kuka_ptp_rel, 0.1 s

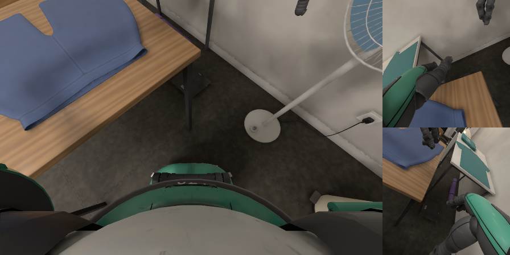R joints 81 53 -36 122 -100 94 -156, 474 -151 1030, 0 0 -100, 82 57 0, 96, tips 15 -12 123, 21 106 124, 4 106 125, -13 107 122, -28 104 102. L joints 128 55 -90 115 92 -70 33, 504 108 1033, 0 0 -100, -86 51 0, 0, tips 64 -96 80, 23 -80 105, 5 -84 111, -13 -78 105, -32 -68 91. Torso joints 162. Base. Head 0 57. Camera 164 0 1173, 33 0 -94, 0 -100 0

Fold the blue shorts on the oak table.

R: PTP_REL {A1 -0.10, A2 0.22, A3 0.18, A4 0.17, A5 0.15, A6 -0.05, A7 0.00}
L: PTP_REL {A1 0.10, A2 -0.06, A3 0.04, A4 0.13, A5 -0.02, A6 -0.08, A7 0.19}
SET_base({forward 8.1, left -3.3, turn_left 0.85})
